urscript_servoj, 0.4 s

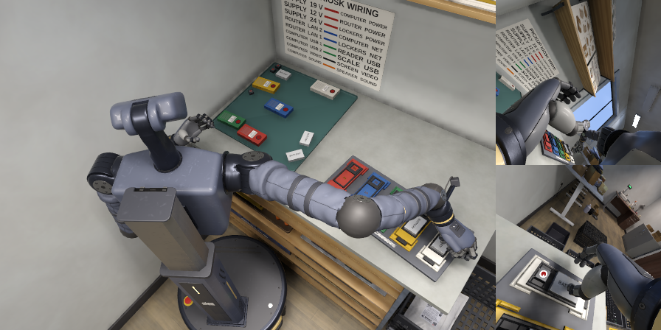R joints 62 132 -104 89 64 -59 106, -30 -800 62, -4 -5 -100, -66 -75 7, 45, tips 15 17 124, 24 77 125, 6 77 125, -10 40 66, -22 39 59. L joints -7 12 -22 137 110 -45 19, 268 -22 281, -52 -76 38, -85 41 -34, 52, tips 15 -14 124, 21 -80 125, 4 -80 125, -12 -81 122, -27 -83 109. Torso joints 619. Base. Camera -494 -379 1154, 57 17 -80, 9 -99 -15
servoj([1.0786, 2.2980, -1.8122, 1.5525, 1.1217, -1.0270, 1.8548]) # right
rq_move(135) # right
set_thumb([0.015, 0.017, 0.124]) # right
set_index([0.024, 0.077, 0.125]) # right
set_middle([0.006, 0.077, 0.125]) # right
set_ring([-0.010, 0.040, 0.066]) # right
set_little([-0.022, 0.039, 0.059]) # right
servoj([-0.1168, 0.2085, -0.3762, 2.3882, 1.9254, -0.7903, 0.3261]) # left
rq_move(117) # left
set_thumb([0.015, -0.014, 0.124]) # left
set_index([0.021, -0.080, 0.125]) # left
set_middle([0.004, -0.080, 0.125]) # left
set_ring([-0.012, -0.081, 0.122]) # left
set_little([-0.027, -0.083, 0.109]) # left
set_torso([0.619])
set_base([0.000, 0.000, 0.0000])

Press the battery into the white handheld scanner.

servoj([1.1027, 2.2543, -1.8725, 1.5171, 1.1062, -0.9979, 1.8810]) # right
rq_move(134) # right
set_thumb([0.015, 0.016, 0.125]) # right
set_middle([0.007, 0.077, 0.125]) # right
servoj([-0.1068, 0.2050, -0.3952, 2.3878, 1.9006, -0.7778, 0.3387]) # left
set_thumb([0.015, -0.013, 0.124]) # left
set_ring([-0.012, -0.080, 0.122]) # left
set_little([-0.028, -0.084, 0.110]) # left
set_torso([0.618])
set_base([0.000, 0.000, 0.0001])
